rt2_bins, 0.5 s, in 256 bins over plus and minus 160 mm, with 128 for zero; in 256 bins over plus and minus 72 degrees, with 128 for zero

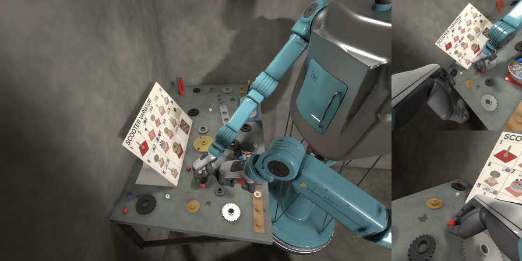R 553 86 17, 6 44 -90, 100 -5 5, 2, tips 15 35 124, 16 60 126, 6 44 68. L 461 238 223, 0 0 -100, -87 50 0, 26, tips 16 -18 107, 16 -75 107, 6 -44 74. Base. Camera 538 545 757, 2 -73 -69, -99 9 -12

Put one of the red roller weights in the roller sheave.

0 128 129 157 128 128 128 255 128 128 128 128 128 128 128 128 126 128 128 128 128 128 128 186 128 128 128 128 128 128 128 128 128 128 128 128
